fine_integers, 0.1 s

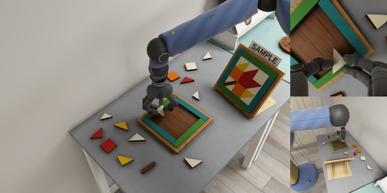R 784 -101 49, -1 -1 -100, 69 73 -1, 21, tips 0 -23 159, 15 21 160, -15 21 160. Base. Camera 203 461 1045, 52 -43 -74, -68 -73 -6
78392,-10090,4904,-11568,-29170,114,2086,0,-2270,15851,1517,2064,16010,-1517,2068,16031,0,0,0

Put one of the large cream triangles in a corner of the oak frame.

78264,-7093,4154,-11632,-29134,10,611,0,-1943,15706,1517,1831,15930,-1517,1835,15966,-3,-1,3
